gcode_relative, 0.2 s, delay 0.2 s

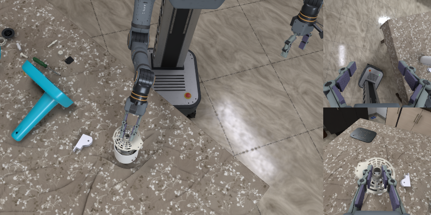R 685 -315 249, 72 -28 -64, -36 -93 0, 25. L 424 336 426, 39 -3 -92, 48 -85 23, 106. Camera 1162 -366 1549, -41 13 -90, 7 99 11

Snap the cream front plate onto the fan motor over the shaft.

T1 G91 G1 X-0.3 Y2.6 Z-9.9 A-1.7 B0.5 C0.0 S0.0
